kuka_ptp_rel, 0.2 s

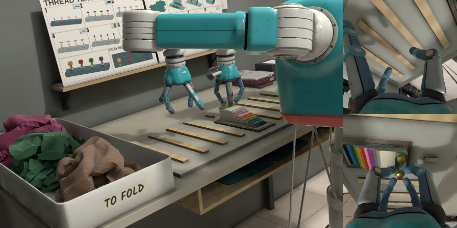R joints 71 32 -62 99 76 -98 131, 431 -85 83, 0 -1 -100, 59 -81 1, 25, tips 0 -20 123, 19 0 123, 0 19 123, -19 0 123. L joints 90 48 -83 100 -84 79 -33, 462 148 125, 0 -1 -100, -21 -98 1, 57, tips 0 35 124, 97 0 108, 0 -36 123, -95 0 110. Torso joints 416. Base. Camera -318 1101 456, 63 -73 -27, -77 -62 -13

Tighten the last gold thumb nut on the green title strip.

R: PTP_REL {A1 0.82, A2 0.47, A3 0.85, A4 0.59, A5 1.15, A6 -1.01, A7 0.08}
L: GRIP(57.7)
